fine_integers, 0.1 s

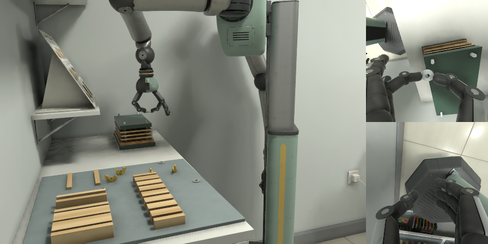R -98 -229 511, 1 0 -100, -71 71 -1, 31, tips 0 -25 145, 23 23 146, 0 24 147, -23 23 146. L 422 93 1003, -1 0 -100, 97 22 -1, 17, tips 0 19 129, 23 -78 145, 0 -16 131, -23 -79 145. Base. Camera 31 1357 1236, 19 -96 -21, -98 -19 -3
-9821,-22948,51126,-11954,28922,-86,3126,0,-2539,14503,2303,2314,14618,0,2357,14674,-2303,2345,14634,42170,9277,100342,-19515,-24511,150,1741,0,1937,12863,2303,-7759,14485,0,-1575,13069,-2303,-7949,14483,0,0,0

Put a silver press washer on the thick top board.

-9843,-22879,51148,-11953,28921,-106,3048,0,-2555,14538,2303,2341,14675,0,2305,14629,-2303,2355,14629,42213,9461,100256,-19517,-24516,159,298,0,1445,12634,2303,-7826,14497,0,-797,12716,-2303,-7959,14475,-2,10,-1
